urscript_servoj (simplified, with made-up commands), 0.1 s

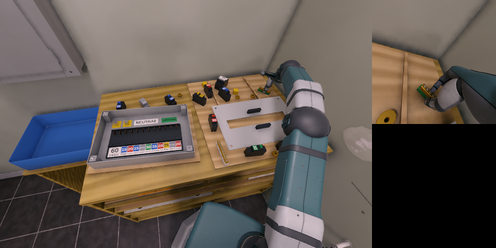R joints -8 59 44 40 11, 831 135 32, 0 11 -99, 100 0 0, 7, tips 16 31 124, 16 62 125, 6 45 69. Torso joints 473. Base. Head 29 53. Camera 6 209 597, 53 29 -79, 48 -88 0
servoj([-0.1460, 1.0324, 0.7598, 0.6957, 0.1848])
rq_move(236)
set_thumb([0.016, 0.031, 0.124])
set_index([0.016, 0.062, 0.125])
set_middle([0.006, 0.045, 0.069])
set_torso([0.473])
set_base([0.000, 0.000, 0.0000])
set_head([0.5016, 0.9165])

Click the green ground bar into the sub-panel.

servoj([-0.1429, 0.9782, 0.8805, 0.5792, 0.2494])
rq_move(234)
set_thumb([0.015, 0.031, 0.124])
set_index([0.015, 0.063, 0.125])
set_middle([0.006, 0.045, 0.070])
set_base([0.000, 0.000, -0.0006])
